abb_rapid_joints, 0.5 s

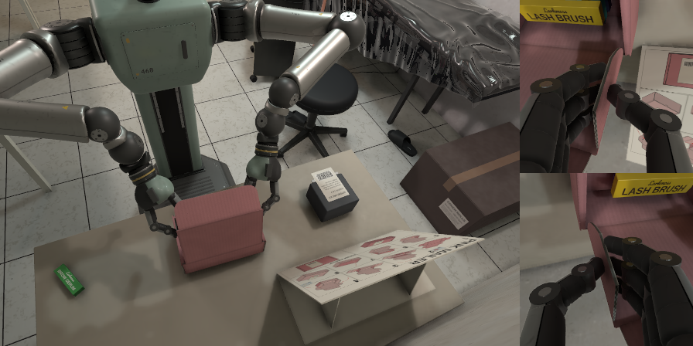R joints 105 44 -105 124 -56 -32 70, 594 -101 157, 67 24 -70, -14 97 19, 0, tips 0 -9 144, 23 6 146, 0 5 147, -23 5 146. L joints 107 49 -108 120 -45 -22 50, 614 112 157, 62 -34 -71, 32 93 -17, 0, tips 0 8 144, 23 -7 146, 0 -7 146, -23 -6 146. Torso joints 654. Base. Camera 970 -94 898, -51 28 -81, 39 92 7
T_ROB_R: MoveAbsJ [105.4,43.6,-104.7,124.4,-55.9,-32.4,70.3], vmax, fine, tool0;
T_ROB_R: g_MoveTo 0.0;
T_ROB_R: Set_thumb [0.0,-9.5,144.1];
T_ROB_R: Set_index [23.0,5.9,146.0];
T_ROB_R: Set_middle [0.0,5.1,146.6];
T_ROB_R: Set_ring [-23.0,4.8,146.4];
T_ROB_L: MoveAbsJ [106.7,48.6,-108.0,119.6,-44.9,-22.3,50.1], vmax, fine, tool0;
T_ROB_L: g_MoveTo 0.0;
T_ROB_L: Set_thumb [0.0,8.3,144.2];
T_ROB_L: Set_index [23.0,-6.9,146.3];
T_ROB_L: Set_middle [0.0,-6.8,146.0];
T_ROB_L: Set_ring [-23.0,-6.1,146.5];
Set_torso [654.4];
Set_base [0.0,0.0,0.0];

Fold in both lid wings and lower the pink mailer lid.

T_ROB_R: MoveAbsJ [106.1,43.4,-105.8,124.4,-54.9,-32.2,70.1], vmax, fine, tool0;
T_ROB_R: Set_thumb [0.0,12.5,132.1];
T_ROB_R: Set_index [23.0,-5.1,140.9];
T_ROB_R: Set_middle [0.0,-10.3,139.2];
T_ROB_R: Set_ring [-23.0,-8.5,139.8];
T_ROB_L: MoveAbsJ [107.3,43.5,-107.5,124.4,-53.6,-32.2,69.8], vmax, fine, tool0;
T_ROB_L: g_MoveTo 0.3;
T_ROB_L: Set_thumb [0.0,-15.0,130.8];
T_ROB_L: Set_index [23.0,5.1,140.8];
T_ROB_L: Set_middle [0.0,4.1,141.1];
T_ROB_L: Set_ring [-23.0,7.1,140.0];
Set_torso [656.0];
